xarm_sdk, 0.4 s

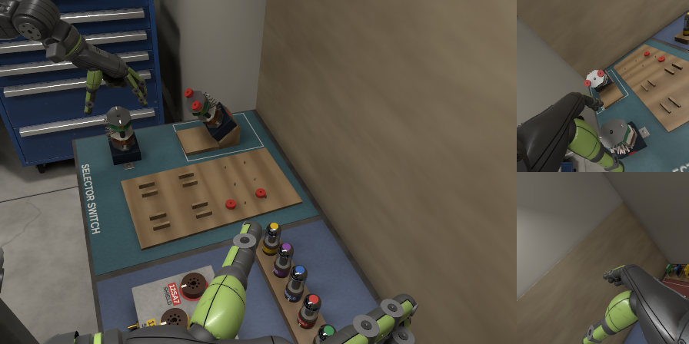R 447 -292 437, 82 55 -14, 57 -82 6, 96, tips 15 -12 123, 21 106 124, 4 106 125, -13 107 122, -28 104 102. L 363 385 140, 2 -6 -100, -100 -3 -1, 96, tips 16 12 123, 24 -106 124, 6 -105 126, -10 -40 66, -22 -39 60. Base. Camera 328 -418 684, 32 65 -69, 92 -37 9
right.set_servo_cartesian([447.1, -292.0, 436.7, 157.4, -81.5, 56.8])
right.set_gripper_position(850)
right.move_thumb(14.9, -12.0, 123.1)
right.move_index(21.1, 105.6, 124.2)
right.move_middle(3.9, 106.3, 125.3)
right.move_ring(-12.5, 106.7, 121.6)
right.move_little(-28.2, 104.4, 102.2)
left.set_servo_cartesian([362.5, 385.1, 140.1, -179.2, -3.8, -88.2])
left.set_gripper_position(850)
left.move_thumb(15.8, 11.6, 123.3)
left.move_index(23.7, -105.8, 124.2)
left.move_middle(6.1, -104.8, 125.9)
left.move_ring(-10.0, -40.0, 65.9)
left.move_little(-21.6, -38.8, 59.7)
base.move(0.0, 0.0, 0.0)

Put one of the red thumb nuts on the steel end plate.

left.set_servo_cartesian([370.2, 375.5, 160.9, -178.1, -3.1, -86.8])
left.set_gripper_position(692)
left.move_thumb(15.2, -1.5, 124.4)
left.move_index(23.7, -90.5, 125.6)
left.move_middle(6.2, -94.1, 125.2)
left.move_ring(-10.1, -40.2, 65.1)
left.move_little(-21.4, -38.8, 59.8)
base.move(0.0, 0.1, 0.0)
